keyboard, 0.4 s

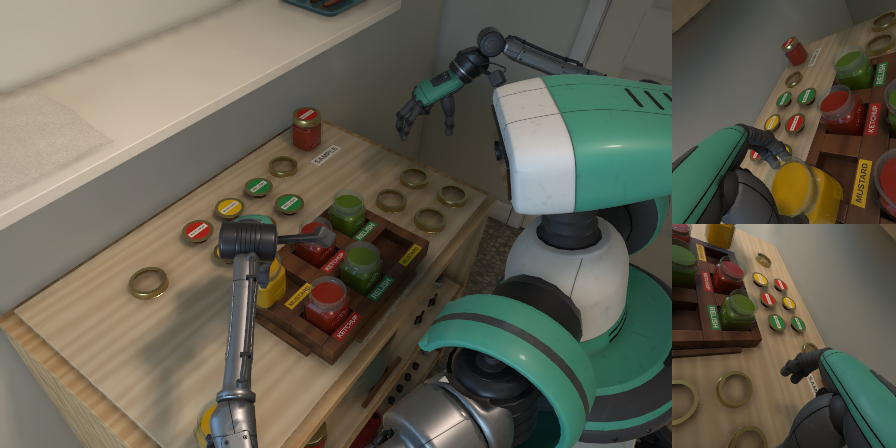R 224 625 960, 0 100 0, -99 0 -16, 89, tips 15 -6 125, 24 99 126, 6 99 126, -10 40 66, -22 39 59. L -98 651 582, -2 99 11, 16 11 -98, 58, tips 15 -11 124, 24 -84 126, 6 -84 125, -10 -42 56, -22 -41 51. Base. Camera 812, 3 69 72, 100 -4 0

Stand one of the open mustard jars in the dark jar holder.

L> d21 r1 w29 i4 x15 thumb 0 -2 0 index 0 1 0 middle 0 1 0 ring 0 -2 -1
